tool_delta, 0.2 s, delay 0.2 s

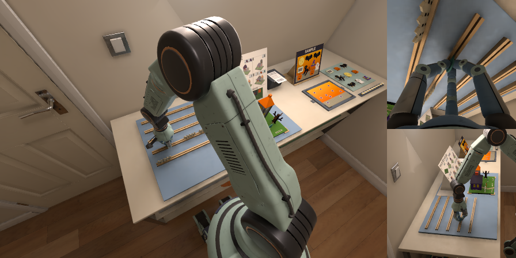R -130 661 375, 6 100 3, -44 0 90, 4, tips 0 -11 147, 8 5 147, -7 5 148. Base. Camera 709, 0 82 57, 100 0 0

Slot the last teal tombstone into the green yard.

R491497466500500500497t500511494i492494493m509493493
